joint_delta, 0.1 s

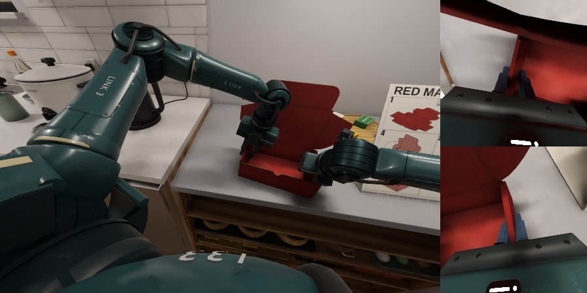R joints 102 25 -109 110 -122 67 -95, 512 -38 905, 58 10 -81, 17 -99 0, 9. L joints 116 28 -120 97 -73 83 -110, 462 164 925, -3 21 -98, 17 -96 -21, 22. Torso joints 327. Base. Head 32 40. Camera 99 45 1264, 65 41 -64, 53 -85 0

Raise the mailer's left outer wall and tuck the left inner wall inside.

R494501495506478494513496 L490544512521497459487490 T499 B500500500
